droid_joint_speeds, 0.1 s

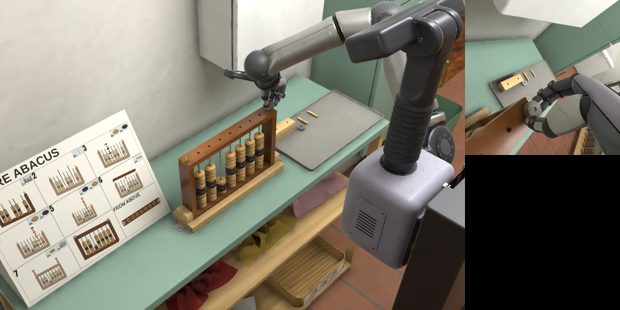R joints 144 15 37 100 -67 -83 130, 489 -128 228, 0 0 -100, 24 -97 0, 17, tips 13 24 104, 20 55 105, 5 53 104, -8 36 47. Torso joints 720. Base. Camera -277 762 1086, 54 -52 -66, -70 -71 0

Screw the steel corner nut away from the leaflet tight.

[-0.01, -0.02, -0.01, -0.04, 0.02, -0.01, 0.02, 0.77, -0.002, -0.022, 0.001, 0.000, 0.017, 0.001, 0.000, 0.021, 0.001, 0.000, 0.000, 0.000, 0.000, 0.000, 0.000, 0.00]
